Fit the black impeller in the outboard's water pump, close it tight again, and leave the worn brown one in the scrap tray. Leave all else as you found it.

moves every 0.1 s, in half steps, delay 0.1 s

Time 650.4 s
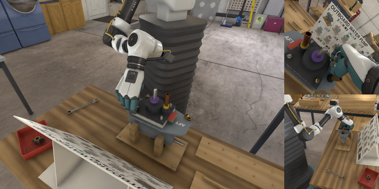C538 R493591352500600500459500409000t515539604i524556606m506543569r490540562l479539556e467560446

R513494500499532502500t502497501i495502500m500500502
R507496498499468502500t502495501i498504500
R503496497499420502500i499503499
R501496496500392500500
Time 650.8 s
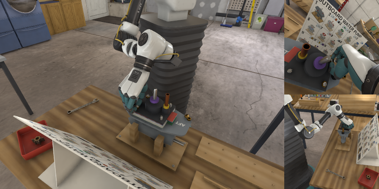C538 R495591351500600500458500409004t516533606i519561607m506543571r490540563l479539557e473563446

R501496498500392500500t502502499i500498500m500500503r500500503l500500503
R502496501500424500500t502509497i501493498m500500501r500501501l500500501
R504496501500462500500t503514493i502488494m500501498r500501498l500501498
Rt502514493i502487493m500500497r500500497l501501497
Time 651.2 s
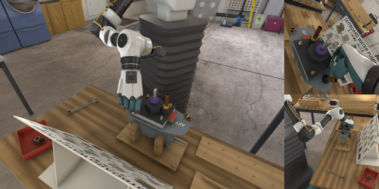C538 R494591351499600500509500400001t517536605i518560607m506543571r490541564l478540558e453549446

R504496499501506498500t501509496i502490495m500500497r500500497
R504496499500544500500t501507497i501493496m500500497r500500497l501501498
R502496501500582500500t502508496i502491495m500500497l500500498
R504496501500608500500t502510495i502490494m500500497r500500497l500500498
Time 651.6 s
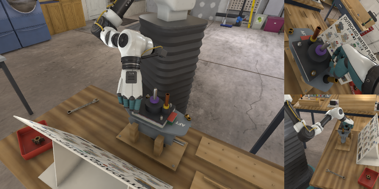C538 R494591351500600500486500401000t517536605i518559607m506544567r490541560l479541554e461556446

R504496501499610502500t502508496i502492496l500500499
R504496501499578502500t500503499i500497499m500500501r500500501
R502496501499532502500t500499500i500501500l500500501
R498498499499470502500t500496501i499503499
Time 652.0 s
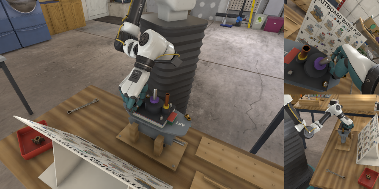C538 R495591352500600500440500420001t516535606i518560608m506543567r490540560l479541554e481566444

R498498499499422502500
R498498499500392500500i500502500
R502496501500392500500
R504494501501428498500t500500499
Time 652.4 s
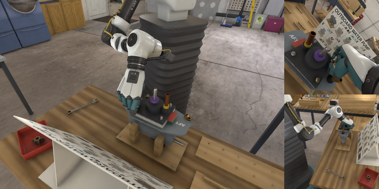C538 R494591351499600500493500400006t517532606i518562607m506543567r490540560l478541554e458554446

R504496501501466498500m500500501l501500501
R506496500m500500503r500500502l500500502
Rt500499500
Rr500500502
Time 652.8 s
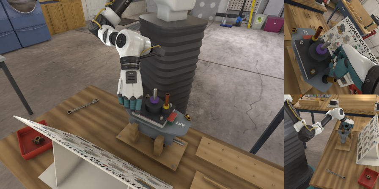C538 R495591351500600500508500400006t517532605i518563607m506543570r490540562l478540556e453549446

Rt501504501i500496501m500500505r500500504l501499504
R500498500500496500500
R500498500i500495500
Rt500501499i500497498
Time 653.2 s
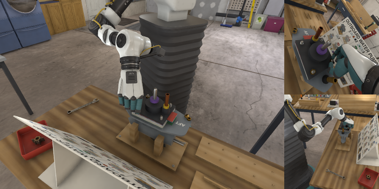C538 R495591351500600500510500400003t517534607i518560609m506543574r490540566l479539560e452548446

R502498501499524502500t501507496i502492495m500500497r500500498l500500498
R501498503499564502500t502512492i503487492r500500497
R503498503498598499500t502513492i503487492m500500497l501500497
R503496503498614499500t502514492i502486492m500500497r500500497
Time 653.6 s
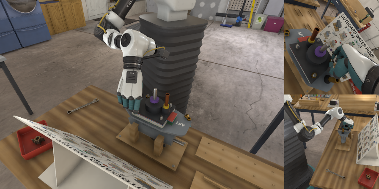C538 R494591351500600500477500403001t518535605i521558607m506543571r490540563l479539557e464558446

R505496504499596502500t500507497i498493497m500500499r500500499l500500499
R504494501501556503500t500499500i498500500m500500501r500500501l499500501
R500496500501498503500t500497501i500503500m500500502
R498496499500442500500t500496500i500503500
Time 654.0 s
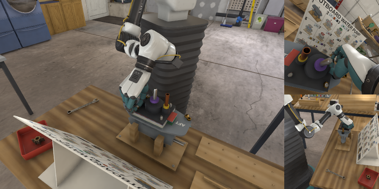C538 R495591351500600500441500420003t517534606i519559607m506543571r490540563l478539557e481566444

R497496501500402500500i500503500
R499496502500386500500
R504496501500404500500t500500501i499496501m500500503r500500503l501500502
R506496500499442497500t500500501
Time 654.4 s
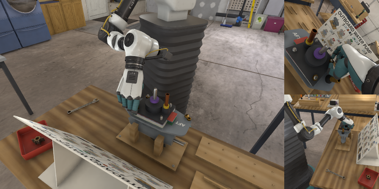C538 R494591351499600500500500400006t517531606i519561608m506543572r490540564l478539558e456552446

R506496500i499495500
Rt501504499i501498498m500501500r499500500
R505498504500524500500t501509496i501493495m500500497r500500497l500500498
R503498503500562500500t502514493i503488492r500500497
